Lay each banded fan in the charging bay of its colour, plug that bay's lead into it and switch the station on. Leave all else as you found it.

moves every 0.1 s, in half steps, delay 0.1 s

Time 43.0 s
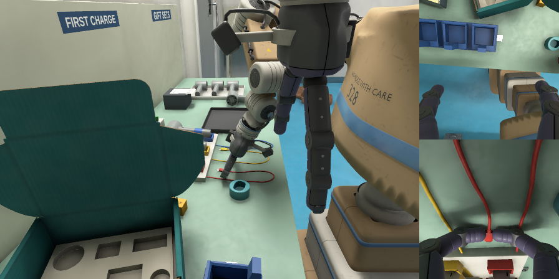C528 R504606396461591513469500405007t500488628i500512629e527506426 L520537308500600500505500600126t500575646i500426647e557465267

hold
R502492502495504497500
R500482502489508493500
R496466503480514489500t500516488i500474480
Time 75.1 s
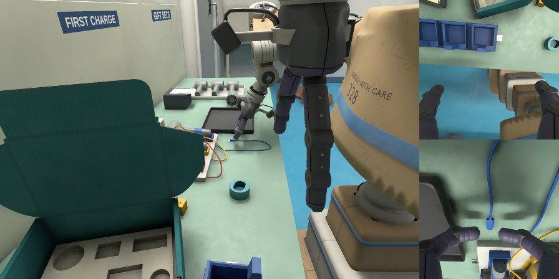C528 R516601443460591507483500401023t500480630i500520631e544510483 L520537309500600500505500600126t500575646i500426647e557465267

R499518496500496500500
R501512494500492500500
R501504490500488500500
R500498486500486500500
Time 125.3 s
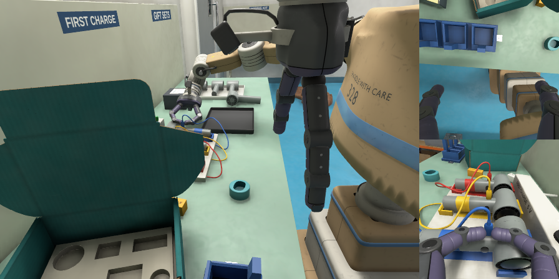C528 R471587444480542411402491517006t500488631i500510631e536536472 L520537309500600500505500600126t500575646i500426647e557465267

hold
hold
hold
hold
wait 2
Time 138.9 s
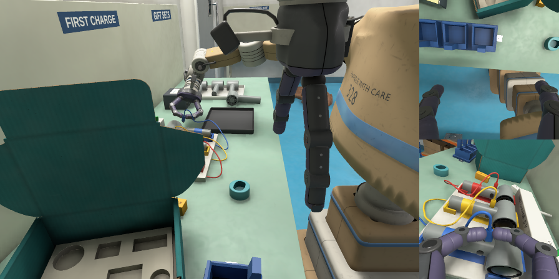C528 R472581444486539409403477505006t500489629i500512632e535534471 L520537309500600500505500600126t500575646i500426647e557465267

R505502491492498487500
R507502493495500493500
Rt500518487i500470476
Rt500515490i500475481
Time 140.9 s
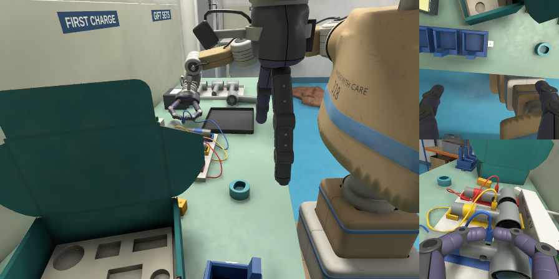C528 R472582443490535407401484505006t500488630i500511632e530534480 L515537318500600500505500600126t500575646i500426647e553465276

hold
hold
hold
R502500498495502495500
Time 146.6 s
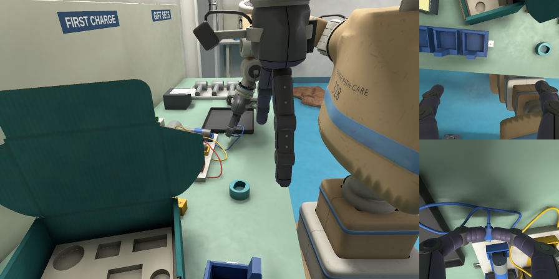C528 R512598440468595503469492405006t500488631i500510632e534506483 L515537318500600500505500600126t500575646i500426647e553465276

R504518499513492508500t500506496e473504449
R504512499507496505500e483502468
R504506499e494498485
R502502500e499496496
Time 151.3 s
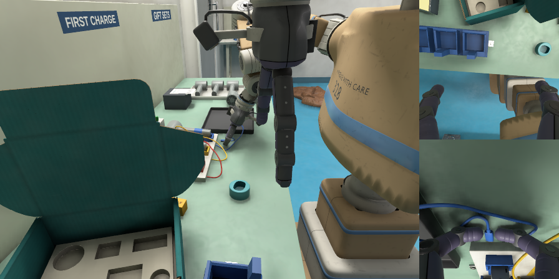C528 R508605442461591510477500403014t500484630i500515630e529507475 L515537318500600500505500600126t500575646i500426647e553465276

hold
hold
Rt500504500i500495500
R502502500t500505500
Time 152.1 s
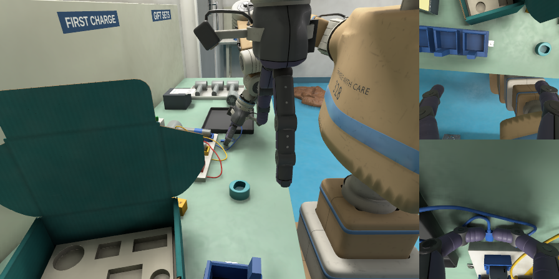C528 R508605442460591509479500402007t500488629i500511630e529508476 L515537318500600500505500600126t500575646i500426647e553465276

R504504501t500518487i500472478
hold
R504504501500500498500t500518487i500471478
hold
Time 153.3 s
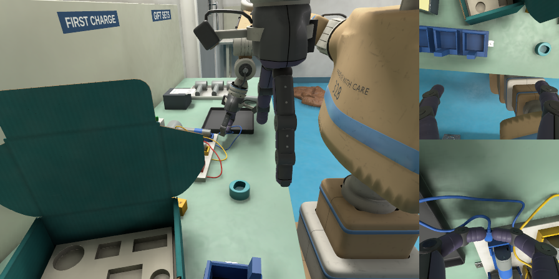C528 R506595442475597494459483410006t500488630i500511631e541503491 L515537318500600500505500600126t500575646i500426647e553465276

R468448502462528477500
R464454503462528477500
R460458506462530475500
R458466506464530475500
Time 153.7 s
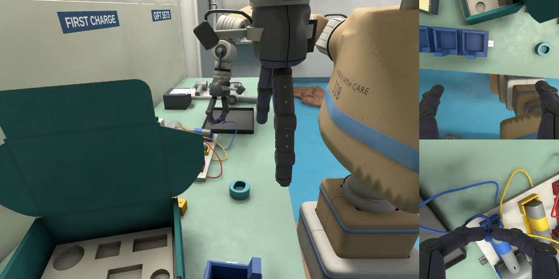C528 R498585442488595471438470428006t500488630i500511631e547504497 L515537318500600500505500600126t500575646i500426647e553465276

R456470504464530477500t500511493i500482489
R454474504464530477500t500513492i500480486
R454480506465530479500t500515490i500477483
R454486506465528479500t500517489i500474481
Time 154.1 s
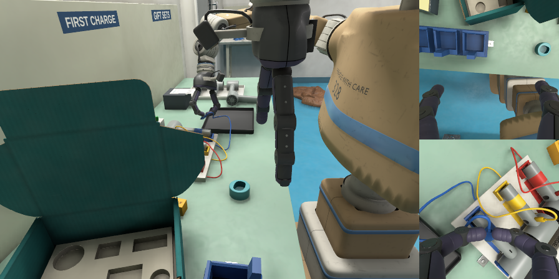C528 R488580443495586450419467452006t500488630i500511631e545508497 L515537318500600500505500600126t500575646i500426647e553465276

R454488504464530477500t500518487i500472478
R456494504464530477500t500520485i500470475
R460498504464530477500
R464502505464530477500
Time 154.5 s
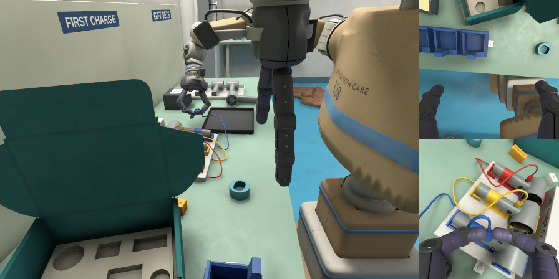C528 R479579444496571430406473478006t500489630i500511631e540515493 L515537318500600500505500600126t500575646i500426647e553465276

R468506502464530477500
R476512501467530478500
R482514501467530478500
R488514502471526482500e506550503
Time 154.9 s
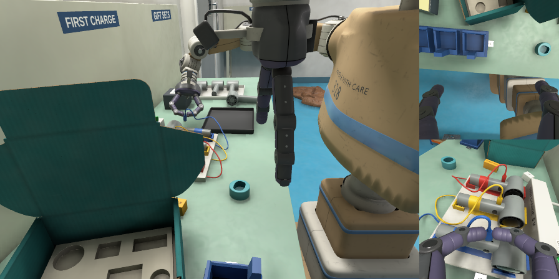C528 R473581444490553416401488504006t500489630i500511631e537525491 L515537318500600500505500600126t500575646i500426647e553465276

R494512501476520487500e509542507
R500510500482514490500t500517488i500473480
R502506500489510493500t500514491i500477485
Rt500510493i500482489
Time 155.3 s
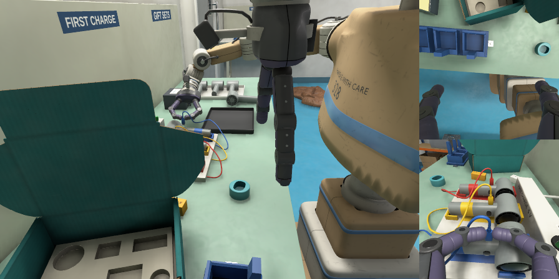C528 R471583445484542411401497516006t500489630i500511631e539532493 L515537318500600500505500600126t500575646i500426647e553465276

R504498497498502500500t500510494i500483490
Ri500483489
hold
hold
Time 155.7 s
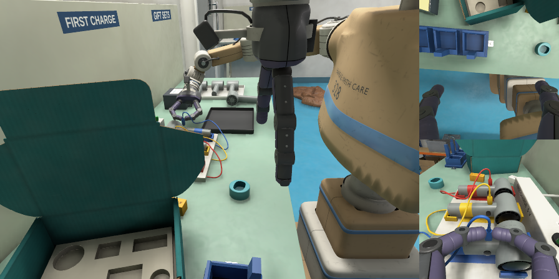C528 R471583445484541411401498517006t500488630i500511632e540533493 L515537318500600500505500600126t500575646i500426647e553465276

hold
R503496495
R503494494
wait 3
R502502498498496498500
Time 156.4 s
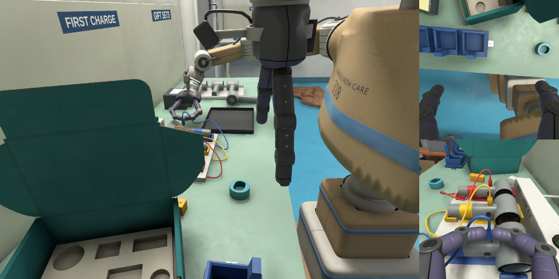C528 R471583444484541411401498517006t500488630i500511632e540533494 L515537318500600500505500600126t500575646i500426647e553465276

R501502496496492499500
R499502496
hold
R502502498
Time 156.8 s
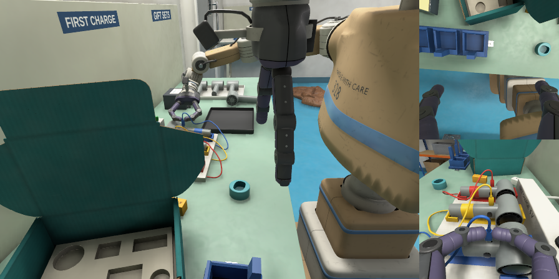C528 R471584444487540409401499513006t500488630i500511632e537533490 L515537318500600500505500600126t500575646i500426647e553465276

hold
R504502497t500512493i500482488
Rt500513491i500479485
R502500500t500515490i500476483
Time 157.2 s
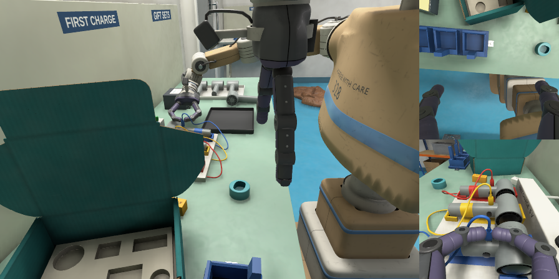C528 R471584444487540409401498513006t500488630i500511632e537533490 L515537318500600500505500600126t500575646i500426647e553465276

R500500500t500517488i500474480
Rt500519486i500472477
R498500498t500521484i500469474
hold
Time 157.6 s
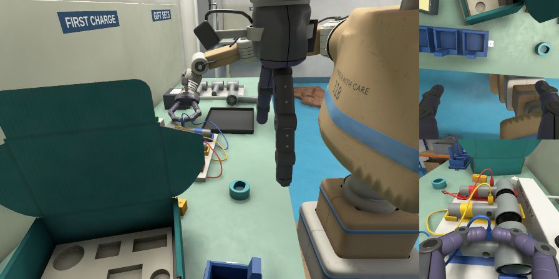C528 R471584444487540409401499513006t500488630i500511632e536533489 L515537318500600500505500600126t500575646i500426647e553465276

hold
hold
R502500500501498506500
R504502499501498510500
R506504499502500512500
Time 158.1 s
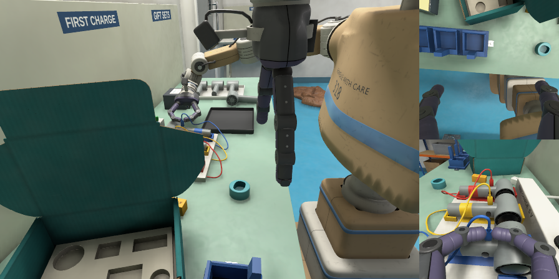C528 R471584444487540409401497513006t500488631i500511632e536533489 L515537318500600500505500600126t500575646i500426647e553465276

R506506499503500510500
R504508499503500506500
R504512499
R504514499
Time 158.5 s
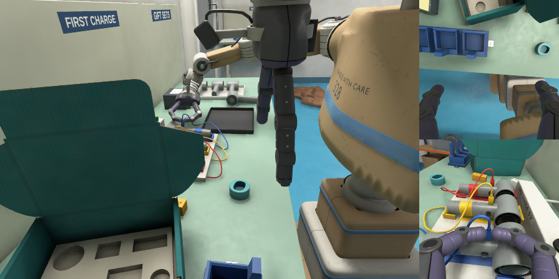C528 R471584444485540409401491512006t500488630i500511632e538533491 L515537318500600500505500600126t500575646i500426647e553465276

R504518499
R504518499
R504518499502500500500
R504520499
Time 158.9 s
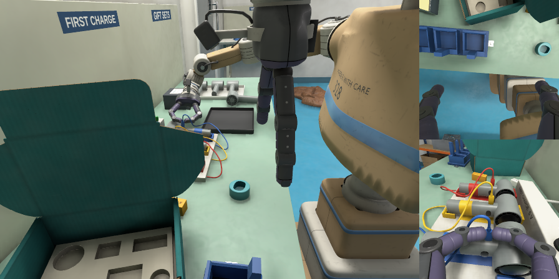C528 R471585444485539409401490512006t500488630i500511632e538534491 L515537318500600500505500600126t500575646i500426647e552465276

hold
hold
hold
R503504495
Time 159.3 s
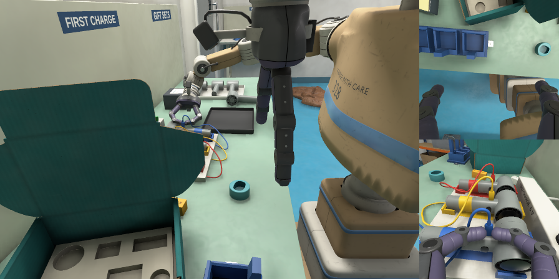C528 R471587444485540410401490512006t500488631i500511631e538535491 L515537318500600500505500600126t500575646i500426647e553465276

R504502497t500514489i500477483
R504500499t500502496i500495494
R504500501500500500500t500491500i500509499
R506494503503498504500t500489501i500512499
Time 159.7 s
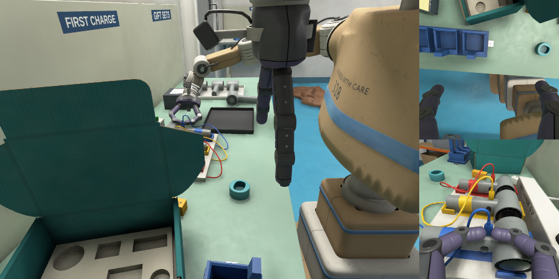C528 R471587444485540410401490512007t500487629i500511629e538535490 L515537318500600500505500600126t500575646i500426647e553465276

R507488507508494511500t500490501i500513501
R503480510513486518500t500496500i500510501
R502474512520482525500t500500499i500502501
R500468514525476533500
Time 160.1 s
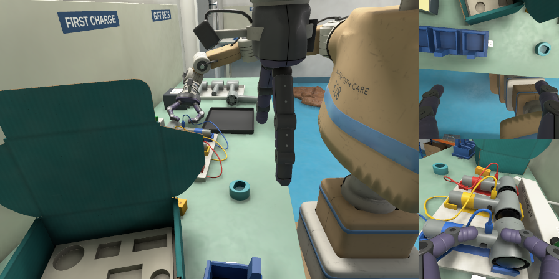C528 R471584447487546412403477502029t500478630i500523630e538530491 L515537318500600500505500600126t500575646i500426647e553465276

R498468514527474537500i500498500
R493468511529472536500
R491472511531472536500
R487474508533474536500i500499500
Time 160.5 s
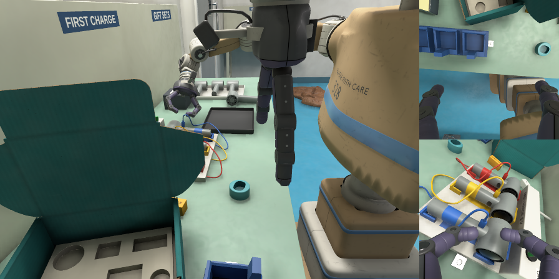C528 R470579450489560421414454477027t500478630i500522631e537519490 L515537318500600500505500600126t500575646i500426647e553465276

R485478506533474534500
R482480504533474534500
R482484503532474530500
R480486499532474530500
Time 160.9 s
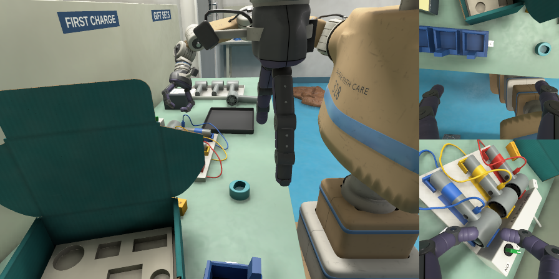C528 R465576452487575435434445450026t500478630i500521631e535510486 L515537318500600500505500600126t500575646i500426647e553465276

R477488497532476530500
R477492497532476528500
R477494497532476526500e483486468
R477496495532476526500e481498468
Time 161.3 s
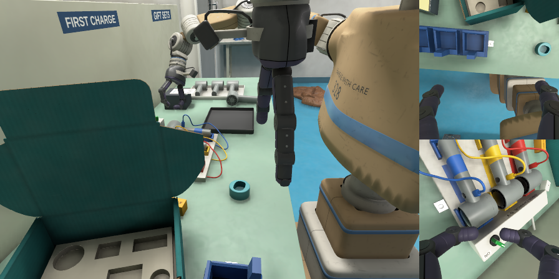C528 R460575453481585450456447427026t500478630i500521631e533504481 L515537318500600500505500600126t500575646i500426647e553465276

R477500493532476526500e484500470
R477502493532476524500e486496472
R477504493531474522500e484500470
R479504493531474522500
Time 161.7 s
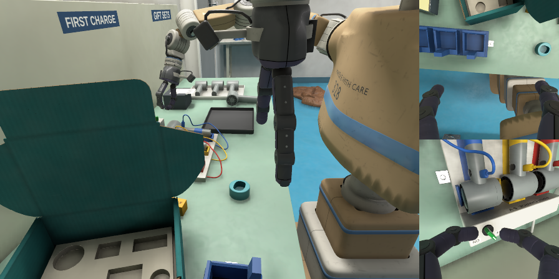C528 R454576452474590466479460411026t500478630i500521631e531503476 L515537318500600500505500600126t500575646i500426647e553465276

R479508493531474520500
R479510493529474520500
R483512494529474518500e487512480
R485514492529474518500e488516484
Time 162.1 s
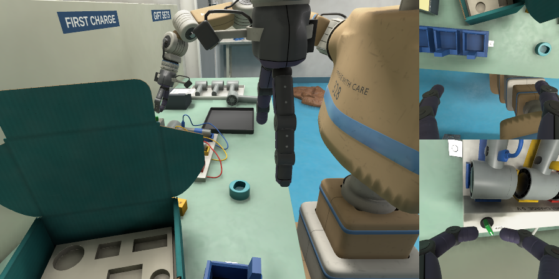C528 R450578451467592478499476403026t500478630i500521631e529503473 L515537318500600500505500600126t500575646i500426647e553465276

R487516494529474516500
R489518495526472514500
R492516497524474515500e493512491
R495516497522476513500e494518497
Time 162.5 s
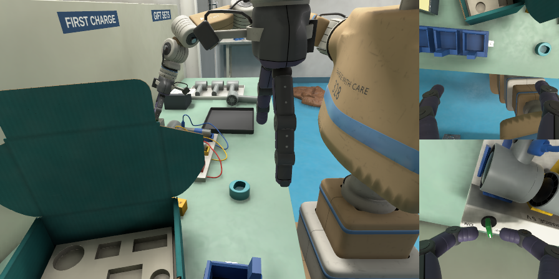C528 R446583450459591490522499403026t500478630i500521631e528505471 L515537318500600500505500600126t500575646i500426647e553465276

R500514498518480510500e496514499
R502510498513484506500e495512497
R502506500509488505500e496512499
hold
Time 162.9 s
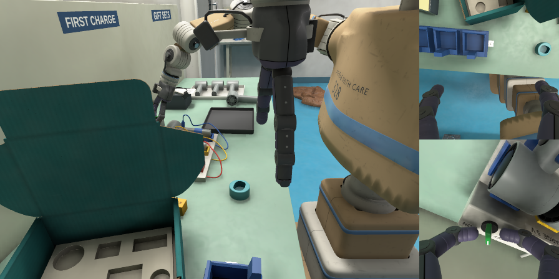C528 R445586450455589494534511407026t500478630i500521631e527507471 L515537318500600500505500600126t500575646i500426647e553465276

hold
R504498499500500500500
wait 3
R502496502
R503496504
